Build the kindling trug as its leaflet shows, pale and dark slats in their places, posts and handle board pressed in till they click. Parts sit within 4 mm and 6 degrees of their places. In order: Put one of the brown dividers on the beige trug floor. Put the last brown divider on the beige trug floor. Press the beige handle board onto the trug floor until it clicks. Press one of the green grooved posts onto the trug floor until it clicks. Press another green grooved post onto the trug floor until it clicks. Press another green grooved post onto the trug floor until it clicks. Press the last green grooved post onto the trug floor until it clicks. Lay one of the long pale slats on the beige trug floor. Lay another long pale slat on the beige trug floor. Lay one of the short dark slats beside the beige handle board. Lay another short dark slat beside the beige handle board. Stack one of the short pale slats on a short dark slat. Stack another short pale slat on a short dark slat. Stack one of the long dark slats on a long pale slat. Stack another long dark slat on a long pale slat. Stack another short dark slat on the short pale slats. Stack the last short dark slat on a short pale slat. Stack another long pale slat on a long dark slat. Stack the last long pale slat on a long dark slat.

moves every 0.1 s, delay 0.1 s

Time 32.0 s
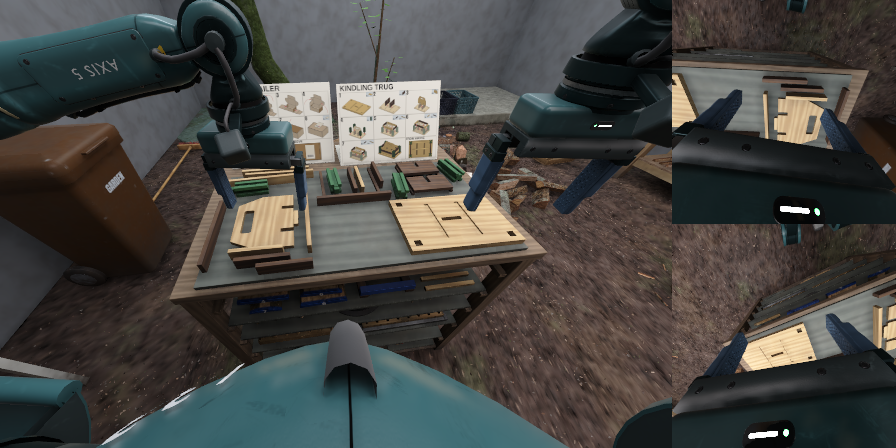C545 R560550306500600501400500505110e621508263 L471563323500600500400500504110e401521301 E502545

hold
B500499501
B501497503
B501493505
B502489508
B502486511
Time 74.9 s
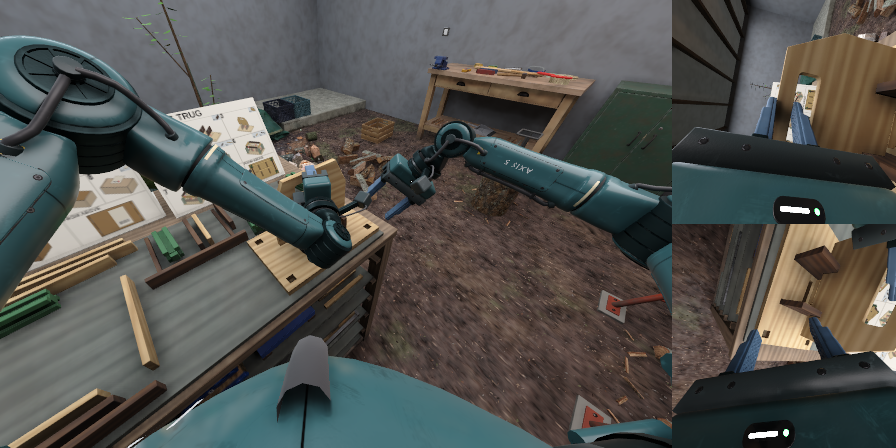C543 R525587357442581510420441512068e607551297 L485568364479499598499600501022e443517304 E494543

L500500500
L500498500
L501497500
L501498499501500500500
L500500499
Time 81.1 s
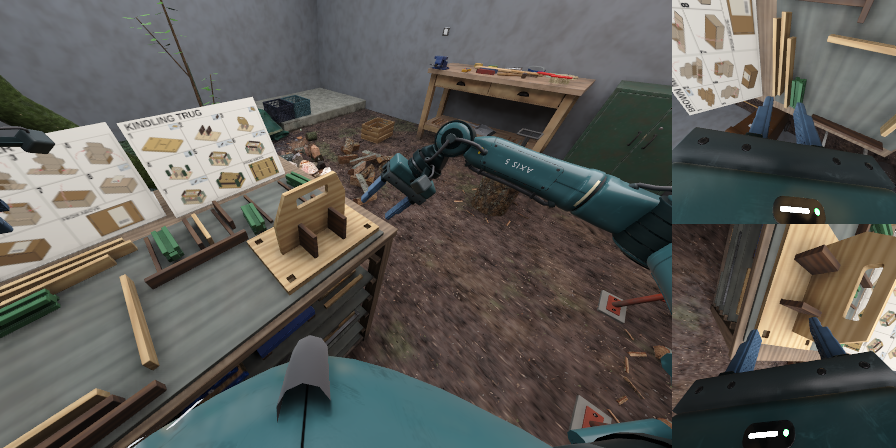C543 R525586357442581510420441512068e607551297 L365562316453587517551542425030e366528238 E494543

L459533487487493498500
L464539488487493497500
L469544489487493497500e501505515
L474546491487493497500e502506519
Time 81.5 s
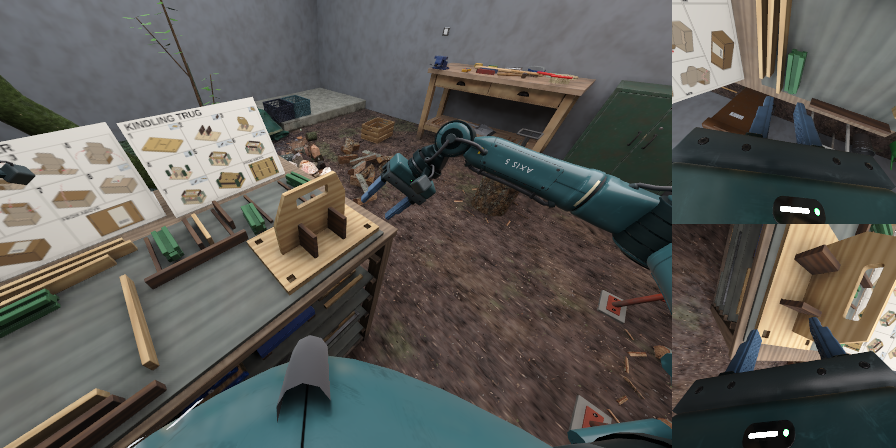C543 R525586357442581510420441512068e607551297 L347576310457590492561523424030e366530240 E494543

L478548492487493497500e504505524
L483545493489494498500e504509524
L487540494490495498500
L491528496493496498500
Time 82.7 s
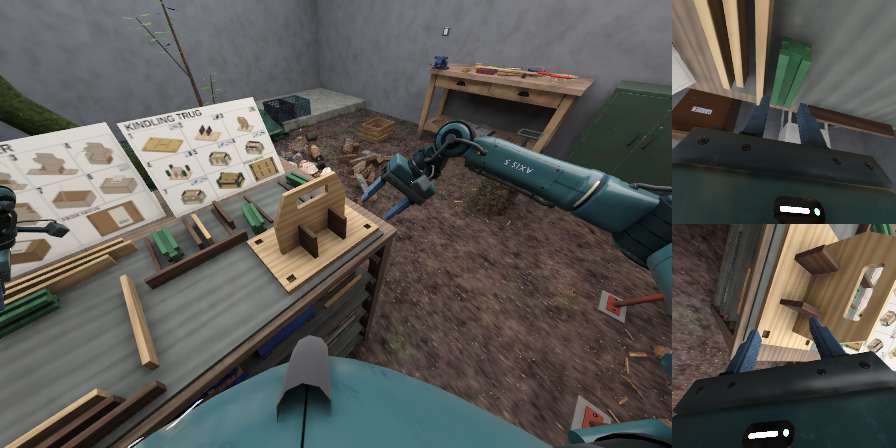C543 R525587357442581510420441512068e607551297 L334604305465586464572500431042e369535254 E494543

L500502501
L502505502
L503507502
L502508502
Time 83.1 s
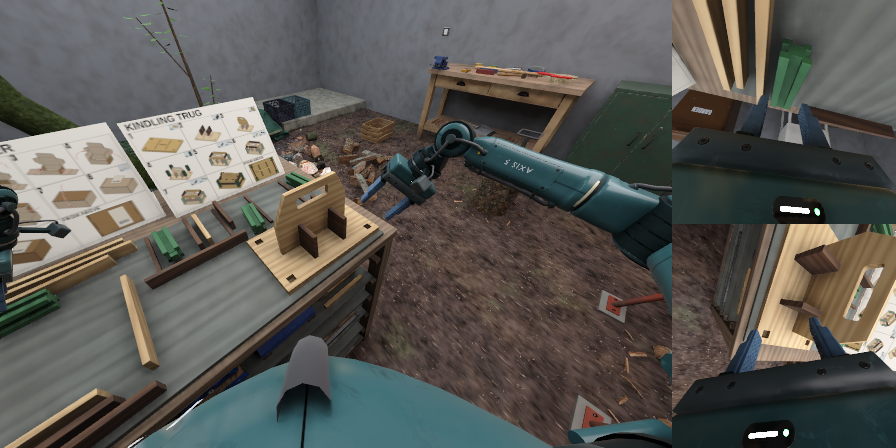C543 R525587357442581510420441512068e607551297 L335605305465586464572500431043e369535255 E494543

L501512501
L500518500500501500500
L500522500
L500521500e501510505
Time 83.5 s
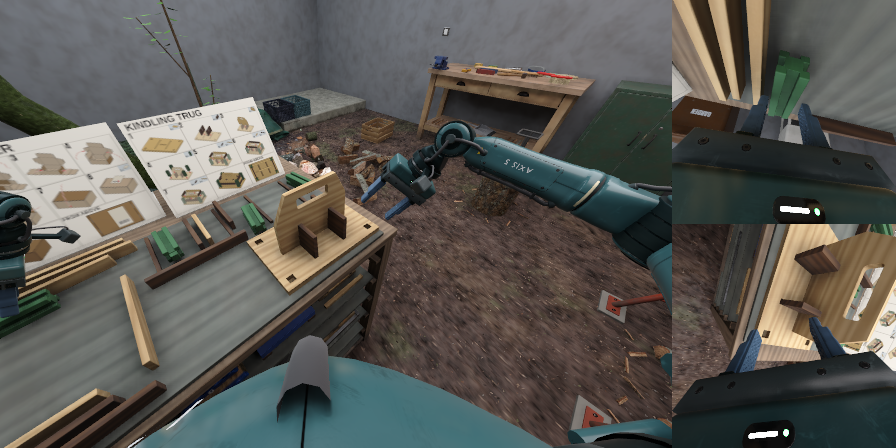C543 R525587357442581510420441512068e607551297 L335610305465586464572500430043e370537257 E494543

L500514500e500508502
L500506500
hold
hold
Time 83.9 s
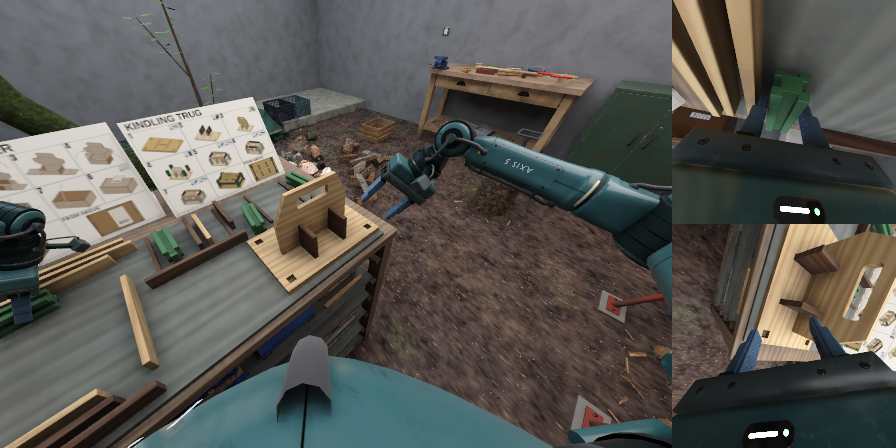C543 R525586357442581510420441512068e607551297 L335617305465586464571500430043e370540258 E494543

hold
L500499500500500500460
L500500500500500500460
L500500500500500500461
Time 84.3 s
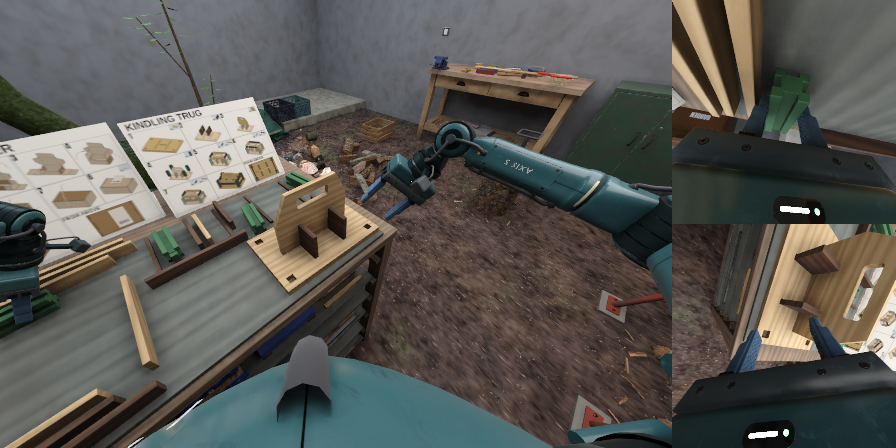C543 R525587357442581510420441512068e607551297 L335617305465586464571500430038e370540258 E494543

hold
L500495500
L500485500
L500477500
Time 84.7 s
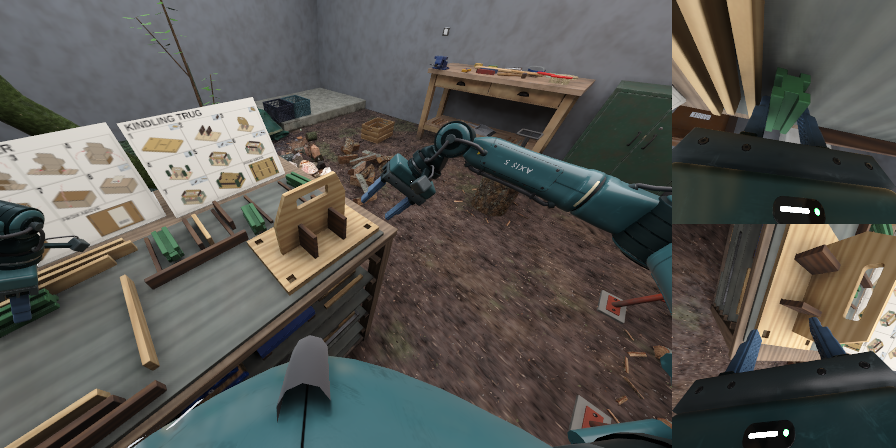C543 R525587357442581510420441512068e607551297 L335615305465586464571500430037e370540258 E494543

L500473500
L500478500
hold
L500498500
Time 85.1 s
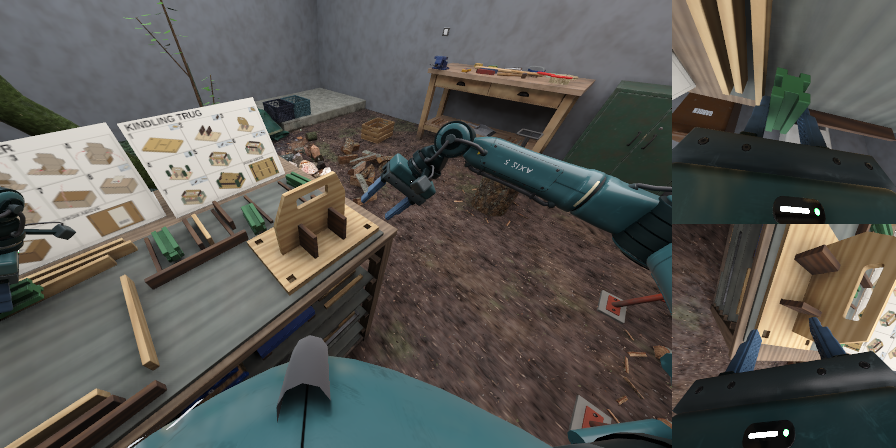C543 R525587357442581510420441512068e607551297 L335605305465586464571500430037e369537255 E494543

hold
hold
L511484502504500496500
L523469505509500491500
L537466506511500488500
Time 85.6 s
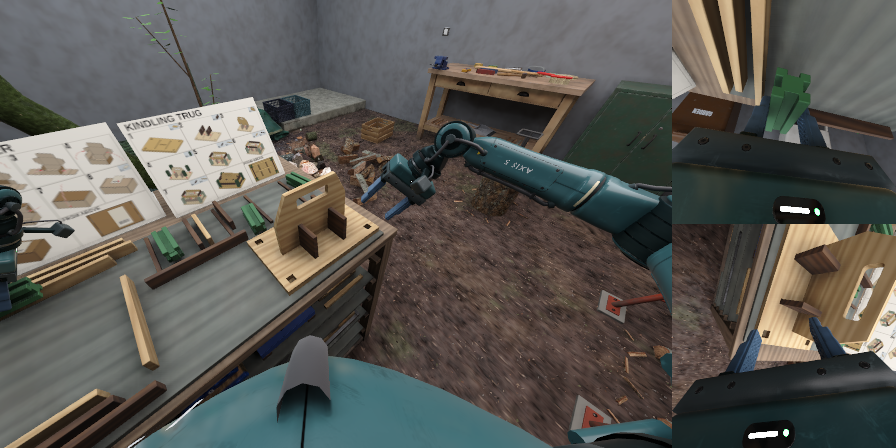C543 R525587357442581509420441512068e607551297 L337603306467588466571500430037e369536253 E494543

L547473507512501488500
L553481508512501487500
L556488509512500487500
L559494509512500487500
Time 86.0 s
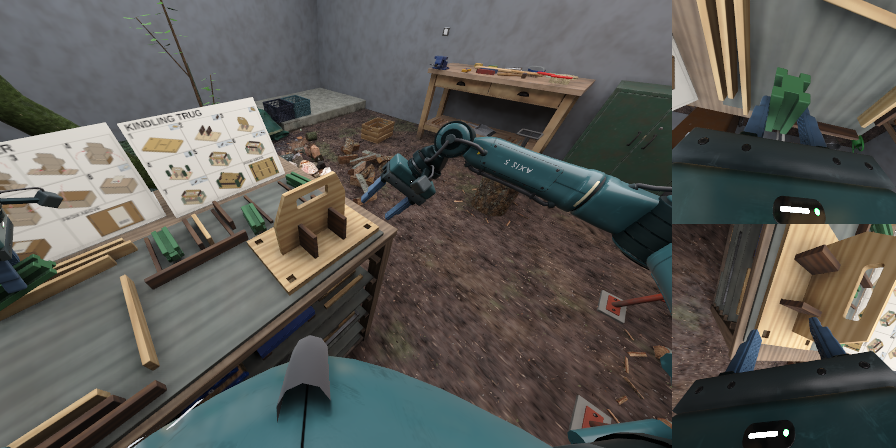C543 R525587357442581509420441512068e607551297 L356591309483597483571500429037e366535243 E494543

L559499509512500486500
L559501510512501486500
L560501510513501486500
L560500509513500486500
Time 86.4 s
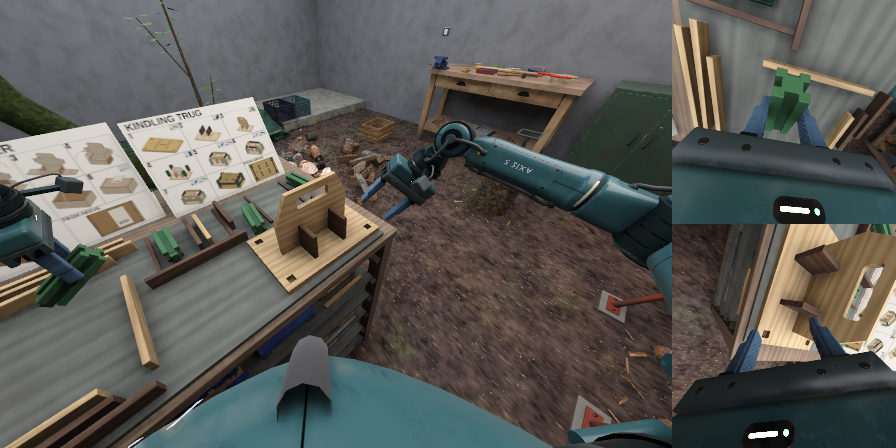C543 R525587357442581509420441512068e607551297 L381589313503600502570499429037e365537239 E494543

L560499509512500486500e501499496
L560499510512501486500e500498500
L560499510513501486500e501498502
L560500509513501486500e500501505
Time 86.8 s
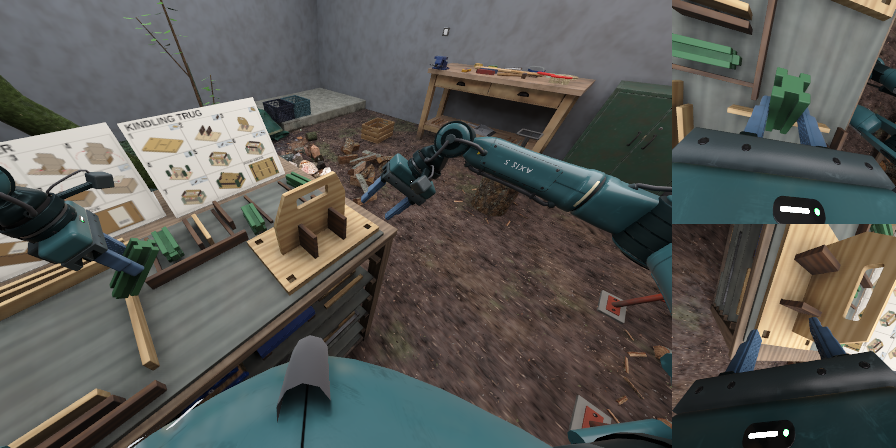C543 R525587357442581510420441512068e607551297 L407589317522595520569499428037e365537237 E494543

L560498509513501486500e501501509
L560499509512500486500e502499514
L559499509513500487500
L559499509513501487500
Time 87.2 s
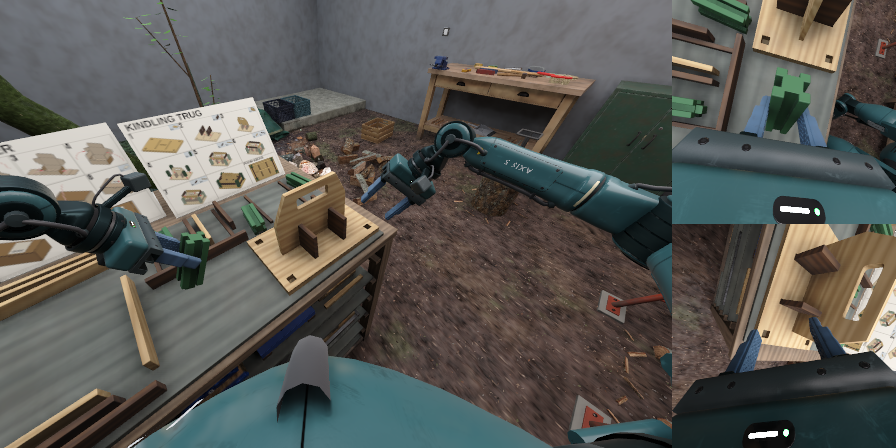C543 R525587357442581510420441512068e607551297 L433588321540584537569499427037e366537241 E494543

L558501508512501486500
L555504508512501487500
L553507507512501487500
L546513505510501488500
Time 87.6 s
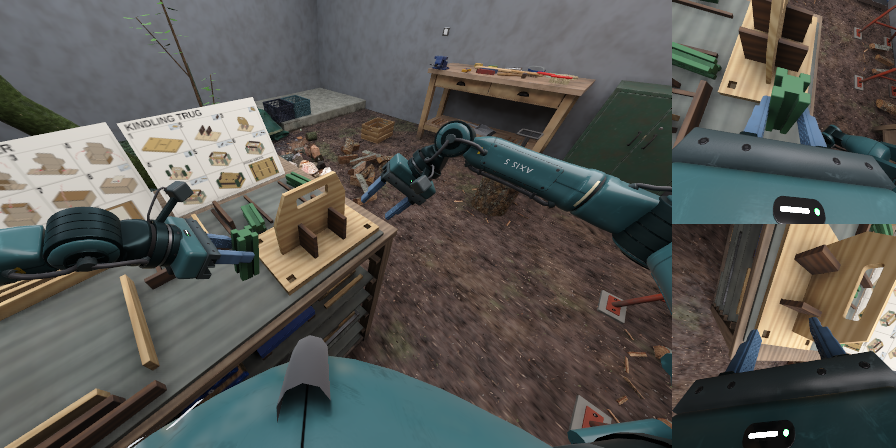C543 R525586357442581510420441512068e607551297 L457589325555566551568500427037e368538253 E494543

L536518503509501489500
R500500500 L521514502506501493500
L508506500502500497500
hold
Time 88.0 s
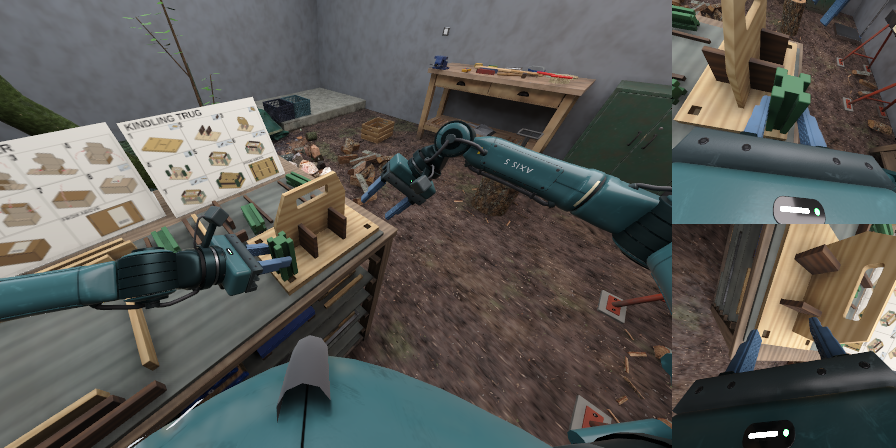C543 R525587357442581510420441512068e607551297 L473594326564551558567500426037e372550262 E494543

hold
L501504500
L502508500e501511499
L501509500
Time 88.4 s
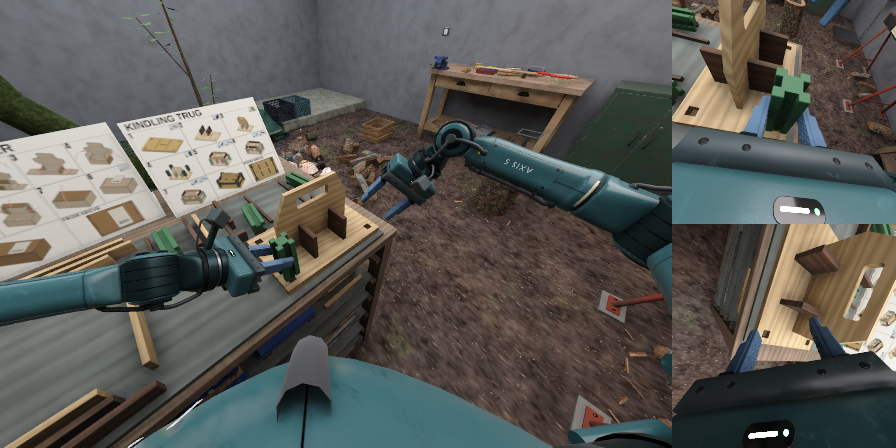C543 R525587357442581510420441512068e607551297 L473595326564551558568500426037e373551262 E494543

L500509500
L500508500
L500509500e501511497
L500511500500500499500e502514496
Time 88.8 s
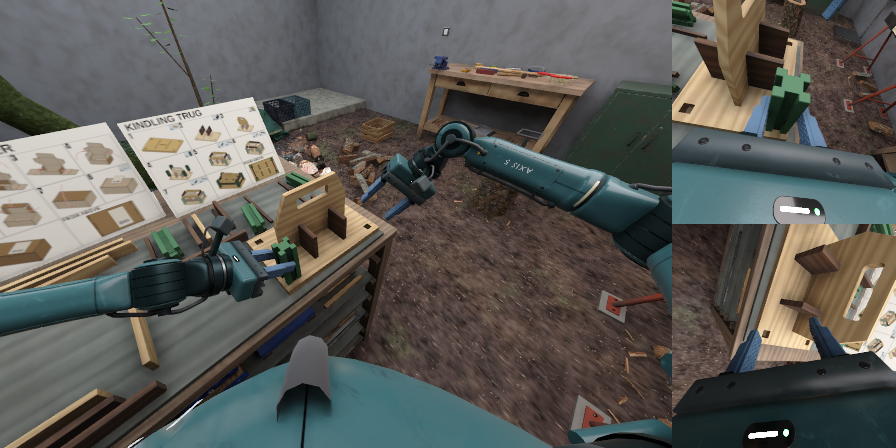C543 R525587357442581510420441512068e607551297 L473599326564551558568500426037e373556262 E494543

L500510500e501511496
L500510499e501509497
L500513500e502510498
L500513499
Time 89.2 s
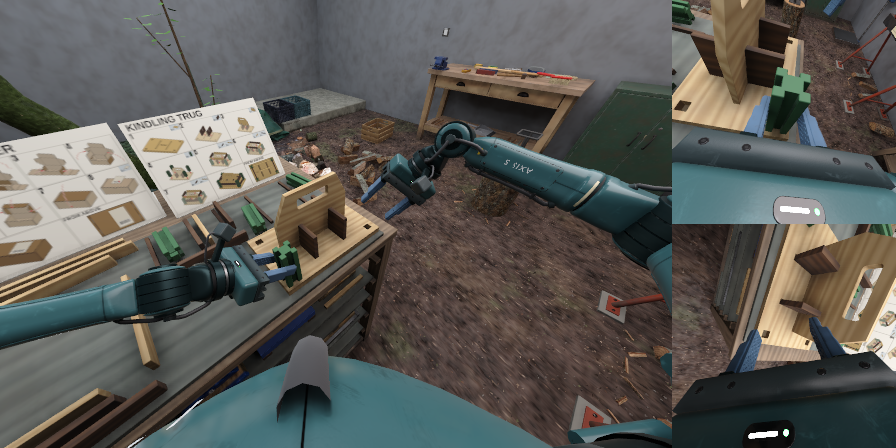C543 R525587358442581510420441512068e607551297 L473602327564549559567500426038e373560260 E494543

L500513499
hold
hold
L500505499
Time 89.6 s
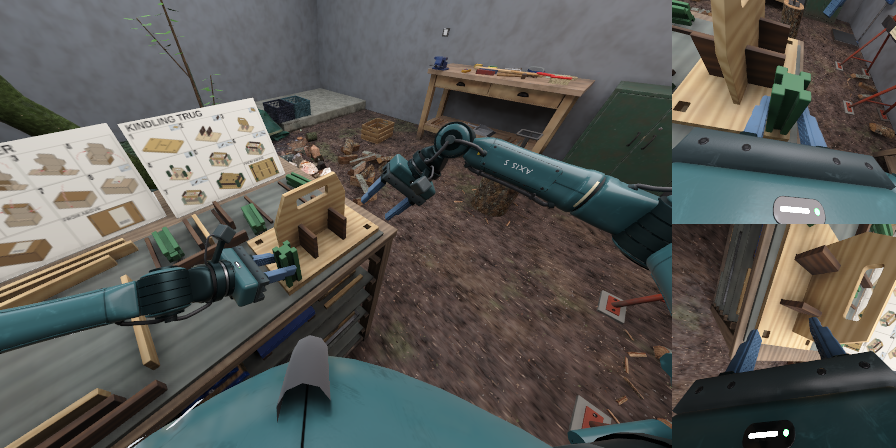C543 R525587358442581510420441512068e607552297 L473602327565548559567501426038e373561260 E494543

L500499499e500501500
L500498499
hold
hold
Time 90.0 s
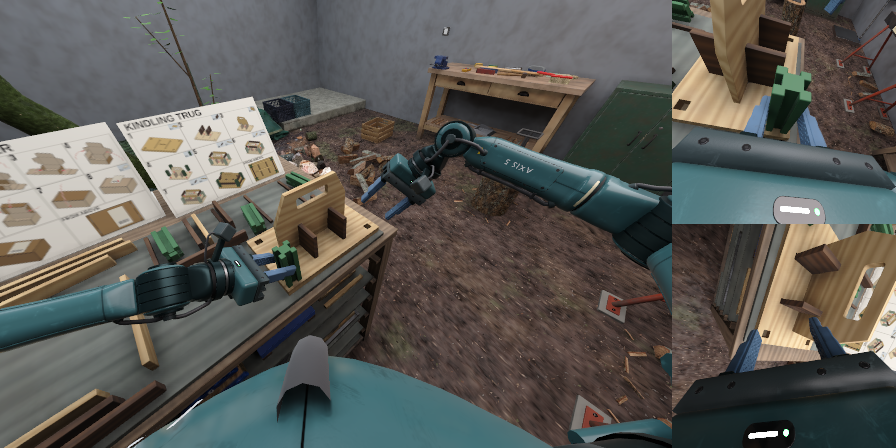C543 R525587357442581509420441512068e607551297 L473602326564550558567500426037e373561259 E494543

hold
L501498499500500500510
hold
hold
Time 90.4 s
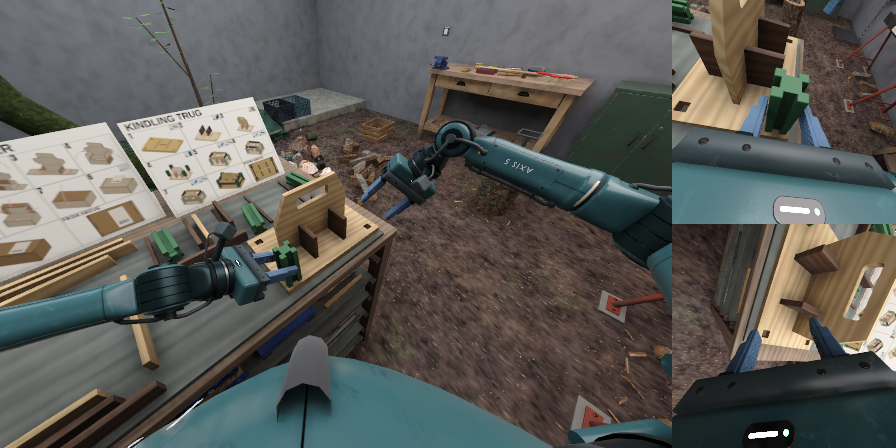C543 R525586357442581510420441512068e607551297 L474601326564550558567500426047e374561260 E494543

L499501500
L497500499
L490493491
L481487484499499500500
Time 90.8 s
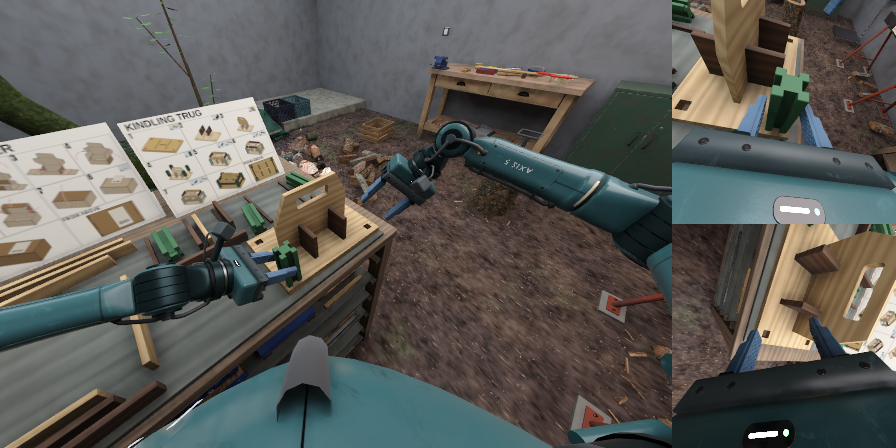C543 R525587357442581510420441512068e607551297 L473601325564550558567500426047e373561259 E494543

L474485483495495500500
L468487488491490500500
L462495501488485500500
L456502513485481501500
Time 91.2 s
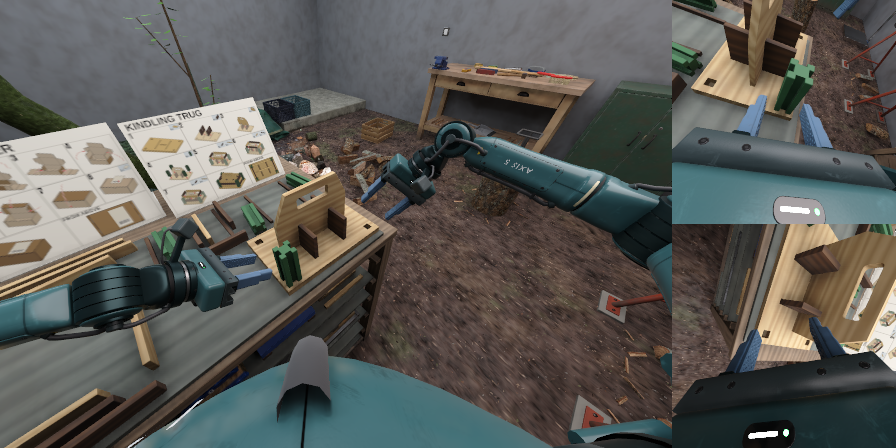C543 R525587357442581510420441512068e607551297 L460595320557556560575494434047e368552248 E494543

L451506522482478501500
L449508525481477501500
L448510527481477501500
L449510527481477500500
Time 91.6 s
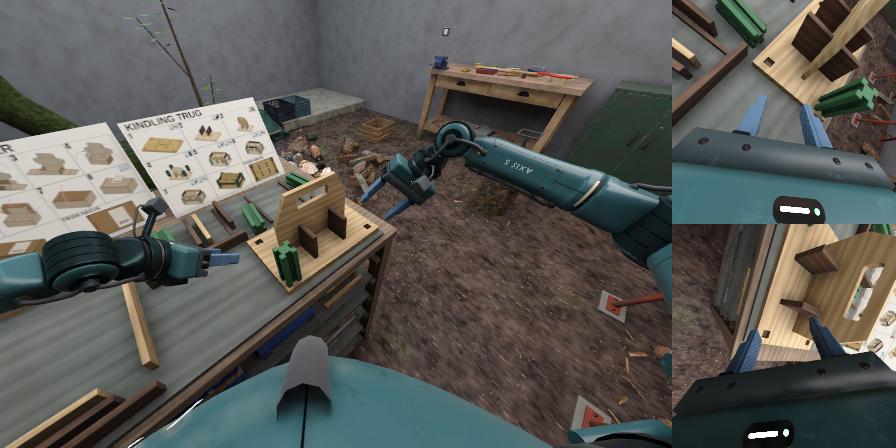C543 R525587357442581510420441512068e607551297 L438598329536573559592481466047e366548244 E494543

L450510527481476500500e504497519
L450510526481476501500
L449509526481477502500
L450509525481477501500
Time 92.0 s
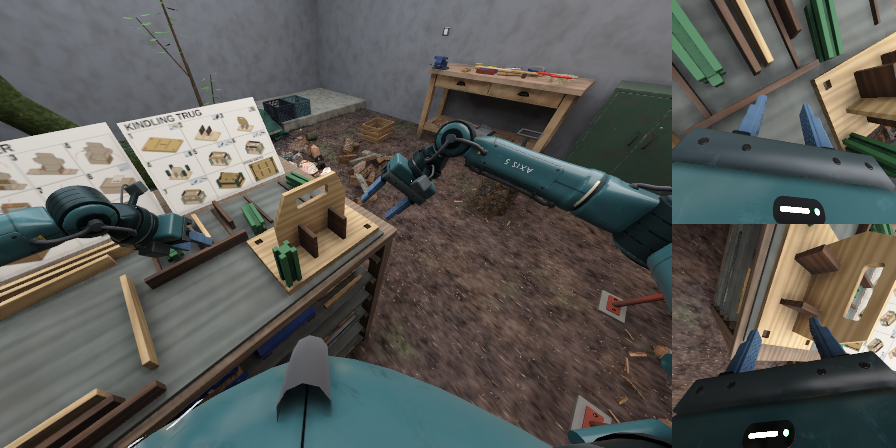C543 R525586357442581510420441512068e607551297 L416602341517588544597478507047e368547252 E494543

L450509525481476501500
L451509525481476501500
L454509524482478501500
L457507522483480502500
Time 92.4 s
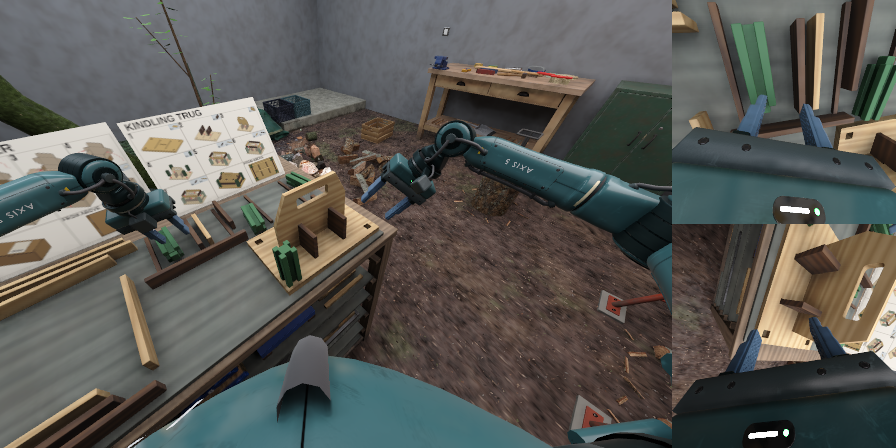C543 R525586357442581510420441512068e607551297 L395606352505598520588486546047e374548266 E494543

L464506518486483502500
L470505515489485502500
L478504510492489501500
L489502505
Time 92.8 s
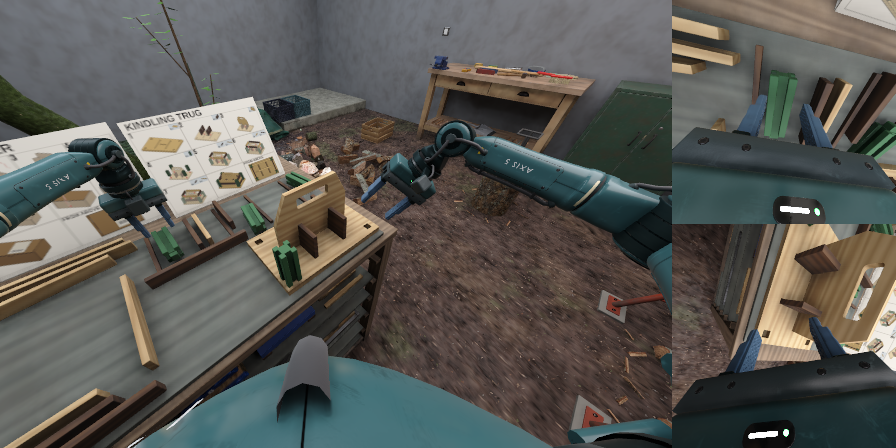C543 R525586357442581510420441512068e607551297 L380608359501600501573499568047e386548283 E494543

hold
hold
L500500500500500501500
hold
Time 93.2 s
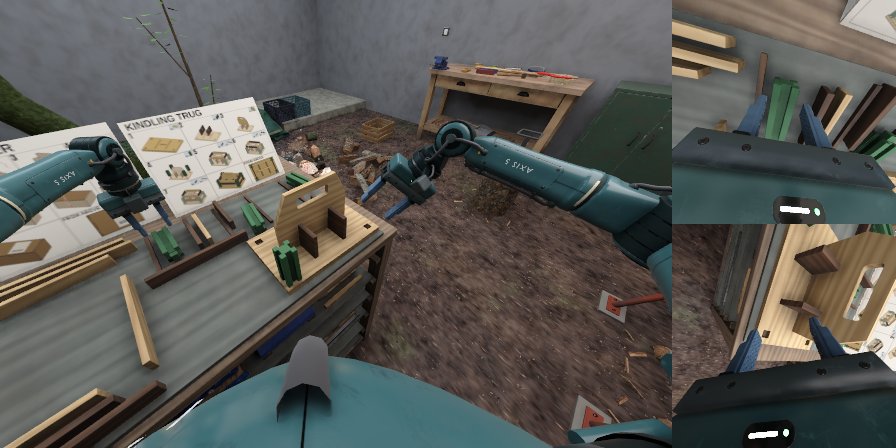C543 R525586357442581510420441512068e607551297 L379608360501600499572500569047e390548286 E494543

hold
L500505500500499501500
L500512499500498502500
L500519499
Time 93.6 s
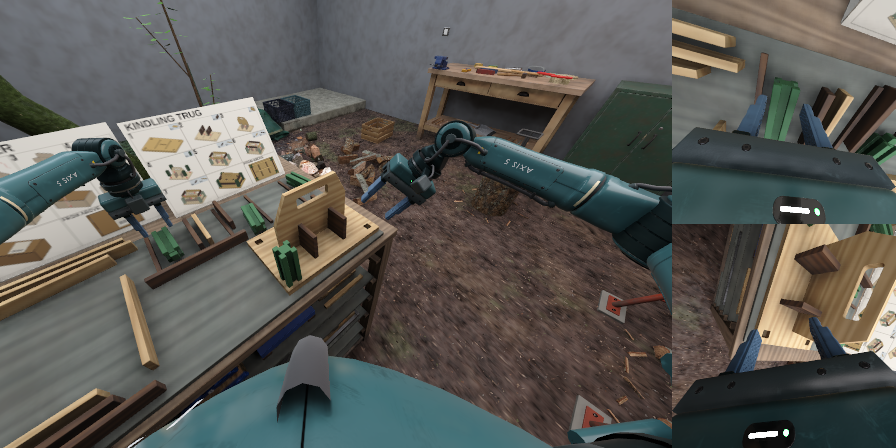C543 R525586357442581510420441512068e607551297 L379610359500600499571501570047e390548286 E494543

L499522499
L500522500
L500519500
L500511500
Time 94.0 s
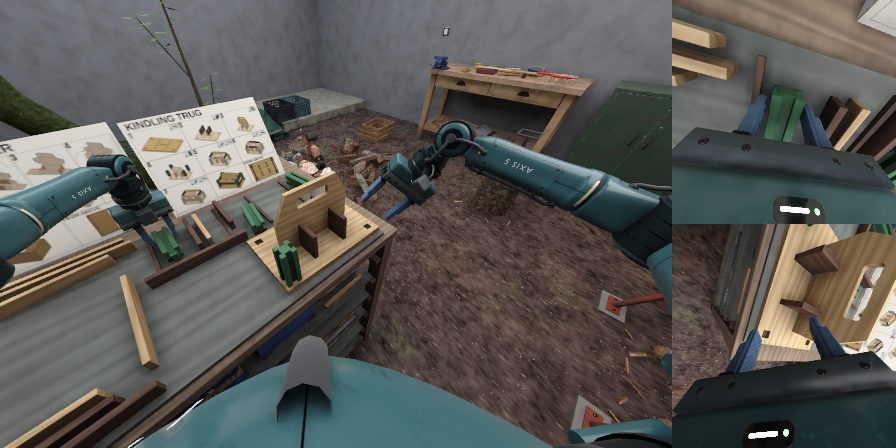C543 R525586357442581510420441512068e607551297 L379619359499600499571502571047e391552287 E494543

hold
hold
L500500500500500500460
L500500500500500500460
